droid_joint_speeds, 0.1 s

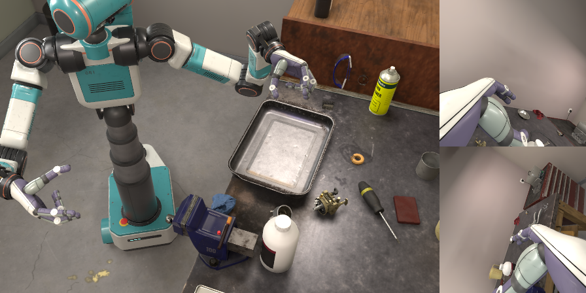R joints 52 21 -11 94 -98 63 -102, 616 -59 334, -8 99 14, 95 12 -30, 93, tips 15 -10 122, 24 103 119, 6 105 123, -9 32 79, -18 32 71. L joints 11 56 50 125 50 -76 80, 439 511 385, 89 -31 -35, -40 -88 -24, 63, tips 15 -8 122, 24 -86 123, 6 -86 123, -9 -31 79, -18 -33 70. Torso joints 403. Camera 1266 185 1174, -65 11 -75, 17 98 -1

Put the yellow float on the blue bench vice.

[0.00, 0.00, 0.00, -0.02, 0.00, 0.00, -0.01, 0.00, 0.000, 0.000, 0.000, 0.000, 0.000, 0.000, 0.000, 0.000, 0.000, 0.000, 0.000, 0.000, 0.000, 0.000, 0.000, -0.25, -0.07, 0.30, -0.52, 0.60, 0.13, -1.25, 0.35, 0.000, 0.000, 0.000, 0.000, -0.010, -0.010, 0.010, -0.016, 0.000, 0.000, 0.000, 0.000, 0.000, 0.000, 0.000, 0.000]
